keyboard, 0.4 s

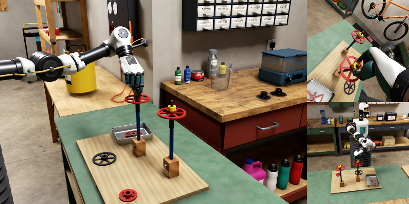R -69 344 1037, 0 100 0, 49 0 -87, 13, tips 15 28 124, 15 66 125, 7 45 63, -10 43 56, -22 42 51. Base. Camera 650, 0 35 94, 100 1 0

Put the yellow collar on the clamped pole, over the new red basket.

> s1 q19 z5 thumb 0 -4 0 index 0 4 0 middle 0 0 2 ring 0 0 2 little 0 0 1
